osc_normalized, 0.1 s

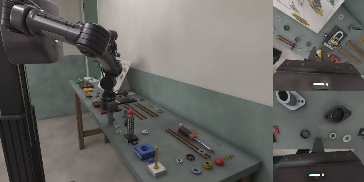R 370 -77 12, 0 0 -100, 41 -91 0, 0. L 381 362 171, 0 0 -100, 77 -64 0, 18. Base. Camera 409 -974 411, 10 96 -26, 99 -11 -1

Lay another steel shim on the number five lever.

[-0.009, -0.008, 0.031, 0.000, 0.000, 0.000, 1.00, 0.000, 0.000, 0.000, 0.000, 0.000, 0.000, 0.67, 0.000, 0.000, 0.000]
